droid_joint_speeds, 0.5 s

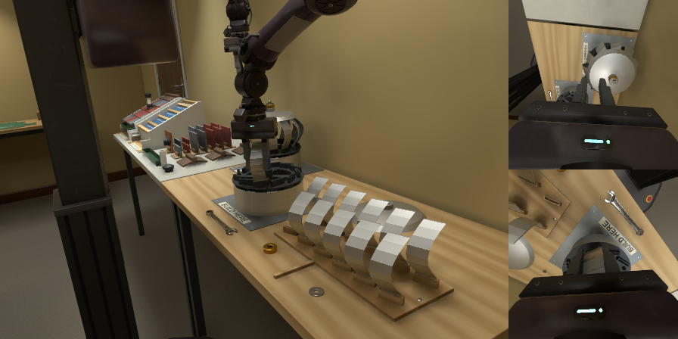R joints 78 23 -113 113 -68 -21 130, 310 -59 913, -1 1 -100, -74 68 1, 34. L joints 130 53 -138 96 -74 21 35, 496 358 1132, 0 0 -100, 100 0 0, 22. Torso joints 867. Base. Camera -114 -897 1183, 42 86 -29, 88 -46 -8

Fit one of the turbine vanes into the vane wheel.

[-0.09, -0.14, 0.06, -0.01, -0.08, -0.07, 0.69, 0.80, 0.00, 0.00, 0.00, 0.00, 0.00, 0.00, 0.00, 0.80, 0.002, 0.000, 0.000, 0.000]
